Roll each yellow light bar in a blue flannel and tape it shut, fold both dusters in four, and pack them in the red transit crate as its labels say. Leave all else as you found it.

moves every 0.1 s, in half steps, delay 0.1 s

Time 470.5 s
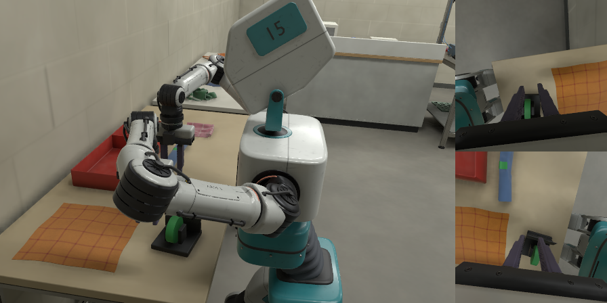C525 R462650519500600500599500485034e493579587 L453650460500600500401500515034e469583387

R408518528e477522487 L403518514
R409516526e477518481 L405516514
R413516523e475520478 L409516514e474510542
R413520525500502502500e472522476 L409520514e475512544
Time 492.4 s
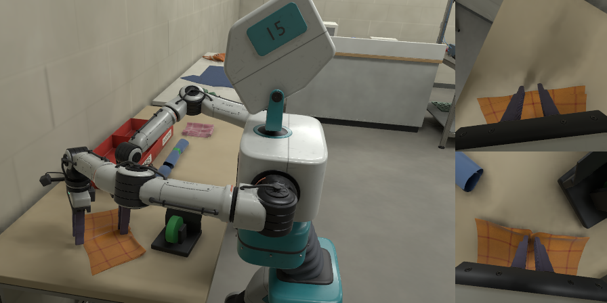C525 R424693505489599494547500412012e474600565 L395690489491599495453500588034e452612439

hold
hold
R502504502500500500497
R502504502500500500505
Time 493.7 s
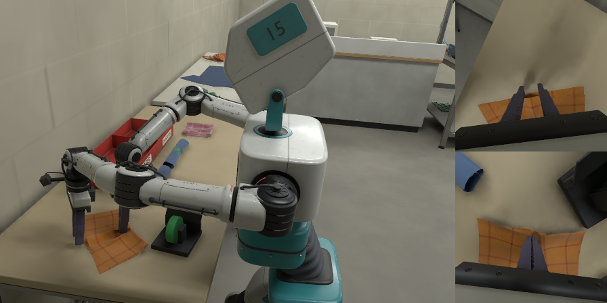C525 R424693505489599494547500412002e474600565 L395690489491599495453500588034e452612439

hold
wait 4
L506504500502498498500
L512508497502496498497
L512510497502494496500e501494490
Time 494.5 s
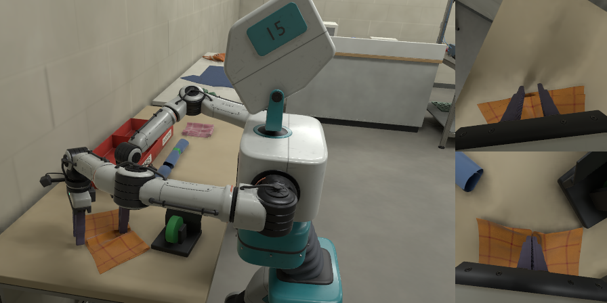C525 R424693505489599494547500412002e474600565 L396691489492600495452500587034e452613437

L510508497502494496500e500494496
L506508500e500502496
L504510500
L504508502
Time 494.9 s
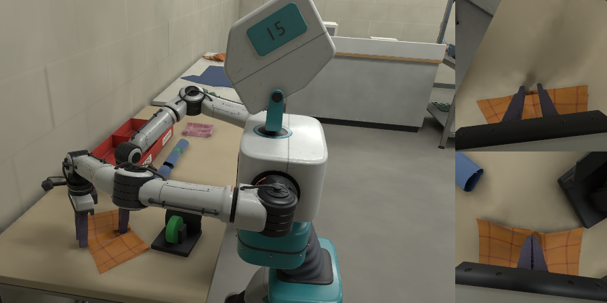C525 R424693505489599494547500412002e474600565 L398693488494600496449500586031e452613436

L504502504
hold
hold
hold
L502500502
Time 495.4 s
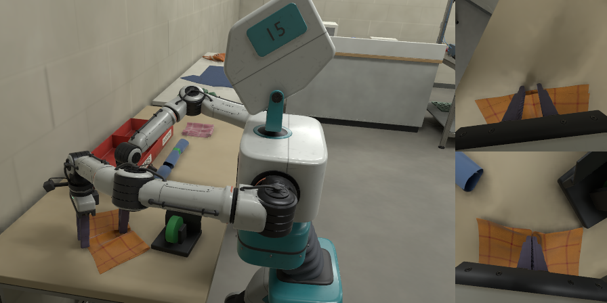C525 R424693505489599494547500412002e474600565 L399693489494600496449500586031e452613436

L504500504
L502502502
L500504500
L500504500
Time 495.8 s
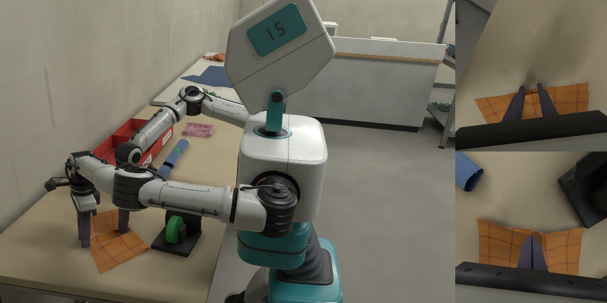C525 R424693505489599494547500412002e474600565 L399694489494600496449500586031e452613436

L500504500500500500496
hold
L500504500500500500496
hold
L500504500500500500495
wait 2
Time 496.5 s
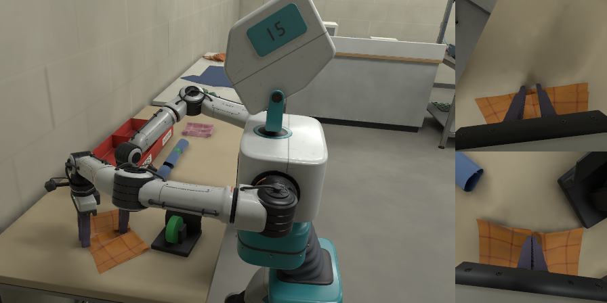C525 R424693505489599494547500412002e474600565 L399694489494600496449500586028e452613436

hold
L500504500500500500497
hold
hold
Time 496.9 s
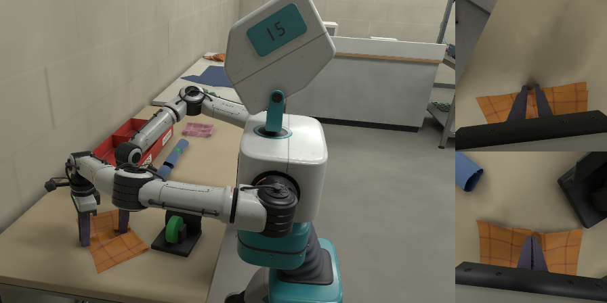C525 R424693505489599494547500412002e474600565 L399694489493600496449500586020e452613436

L500504500500500498495
hold
L500504500500500500500
hold
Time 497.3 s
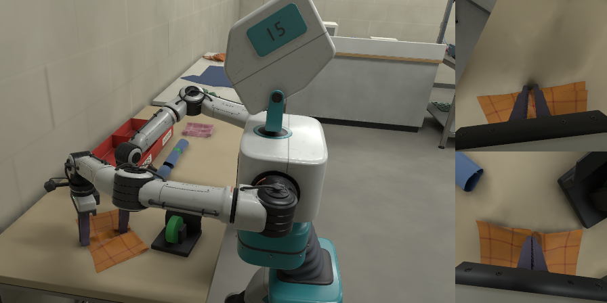C525 R424693505489599494547500412002e474600565 L399694489494600496449500586015e452613436

hold
L500504500500500500496
hold
hold
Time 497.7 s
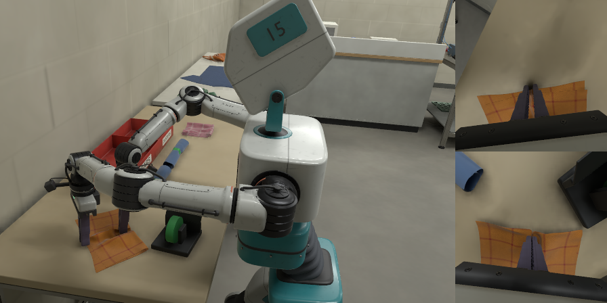C525 R424693505489599494547500412002e474600565 L399694489494600497449500586011e452613436

L498504500500500500497
hold
L500504500500500500503
L500504500500500500497
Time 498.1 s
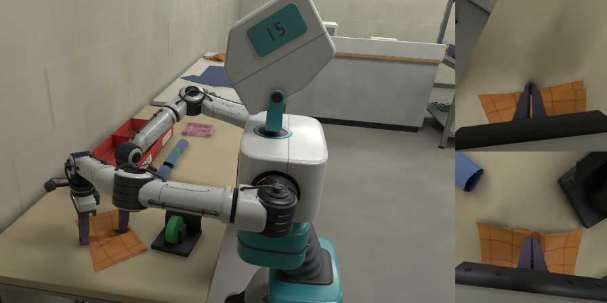C525 R424693505489599494547500412002e474600565 L399694489494600497449500586006e452613436

hold
L500504500500500500497
hold
L500504500500500500505
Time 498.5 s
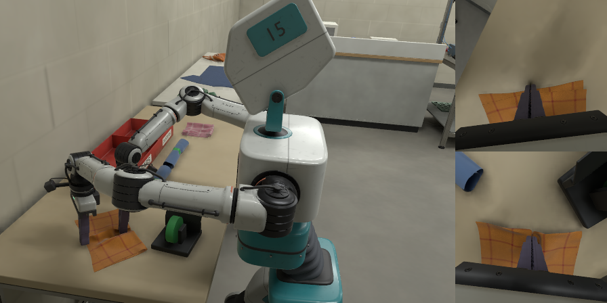C525 R424693505489599494547500412002e474600565 L399694489494600497449500586002e452613436

hold
L500504500500500500495
hold
hold
hold
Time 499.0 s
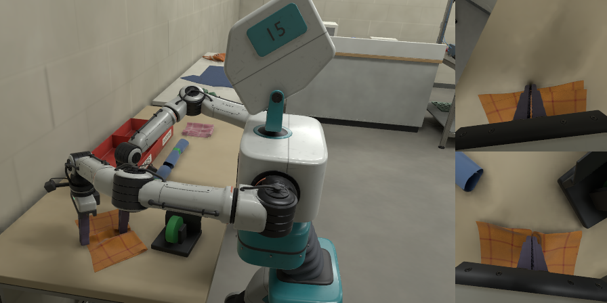C525 R424693505489599494547500412002e474600565 L399694489494600497449499586002e452613436

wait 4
R502496502 L500496500
R502486502 L500486500
R500478500 L498478500
R500476500 L500476500
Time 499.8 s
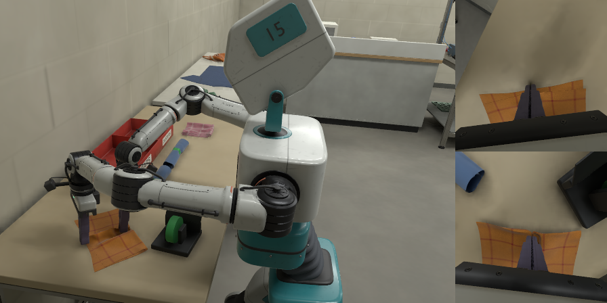C525 R425691505489599494547500412002e474599566 L399692489494600497449500586002e452611435

R500476500 L500476500
R500472500e504480500 L500472500
R500466500e506474500 L500466500
R500460500 L500460500
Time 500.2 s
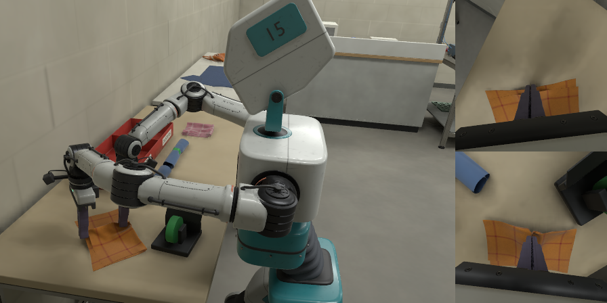C525 R425686505489599494547500412002e475597566 L399687489494600497449500586002e452609435

R500456500 L500456500
R500452500 L500452500
R500452500 L500452500
R500452500 L500452500
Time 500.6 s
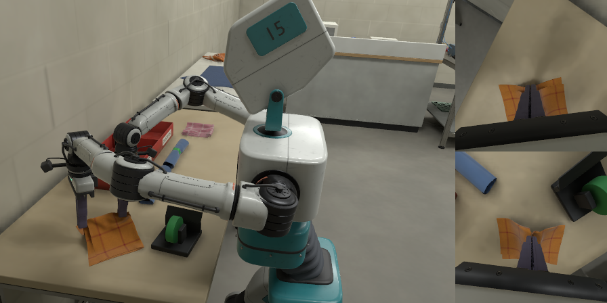C525 R425675505489599494547500412002e477591567 L399675489494600497449499586002e452603435

R500452500 L500450500
R500452500 L500450500e505472510
R500452500 L500452500e505474512
R500452500 L500452500e505476512
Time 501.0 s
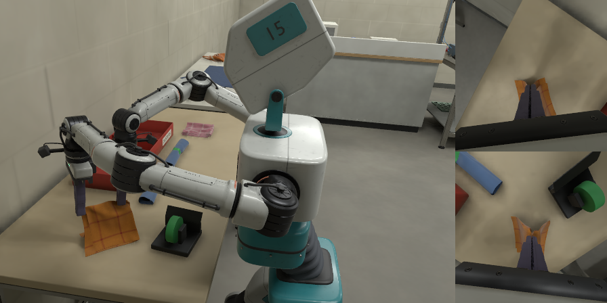C525 R425664505489599494547500412002e479586567 L399664489494600497449500586002e454598436

R498452500 L500452500
R500456498e508478494 L502454500
R500472500e506482496 L500474500
R500492500 L500492500
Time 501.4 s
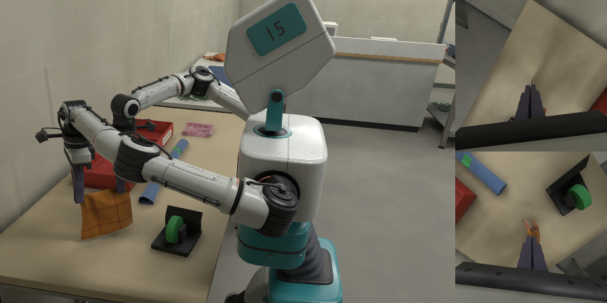C525 R425654505489599494547500412002e480582566 L399654489494600497449499586002e455594437

hold
hold
hold
hold
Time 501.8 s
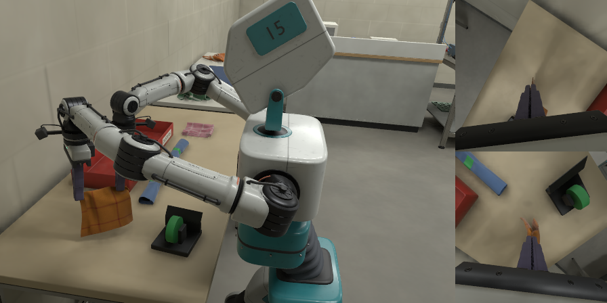C525 R425654505489599494547500412002e480582566 L399654489494600497449500586002e455594437

hold
hold
hold
hold
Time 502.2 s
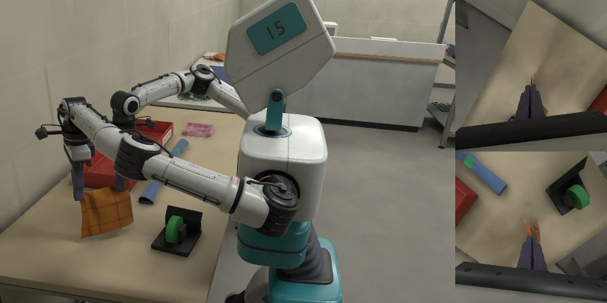C525 R425654505489599494547500412002e480582566 L399654489494600497449500586002e455594437

hold
hold
hold
hold
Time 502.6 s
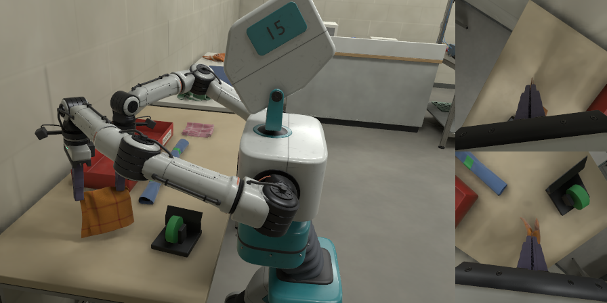C525 R425654505489599494547500412002e480582566 L399654489494600497449500586002e455594437

hold
hold
hold
hold
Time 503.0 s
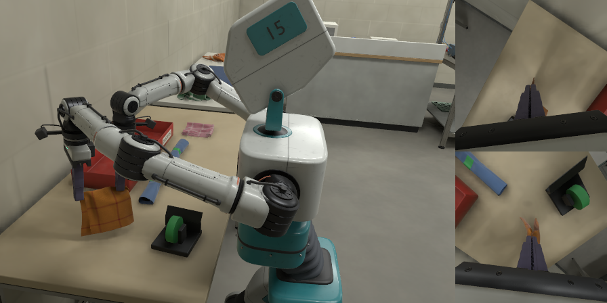C525 R425654505489599494547500412002e480582566 L399654489494600497449500586002e455594437

hold
hold
hold
hold
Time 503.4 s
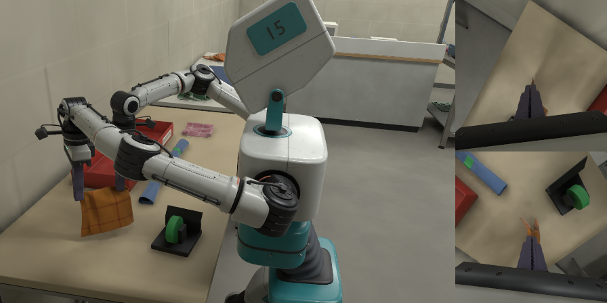C525 R425654505489599494547500412002e480582566 L399654489494600497449500586002e455594437

R504486506500488502500 L510486497500490500500
R507472510502476502500 L520472495500480500500
R507466512502474502500 L524466495502476502500
R507468512502474500500 L524468495502476502500
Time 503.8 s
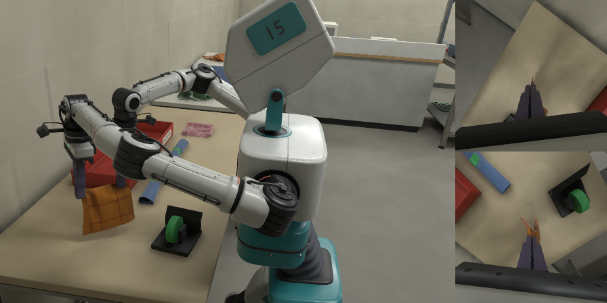C525 R426650507489599494557501418002e482581569 L402650489493600496441499581002e455590434

R509468511502472500500 L524468495502476500500
R507468512502472502500 L524468495502476500500
R507470512502474502500 L524468495500476500500
R507470512502474502500 L526470496500474502500
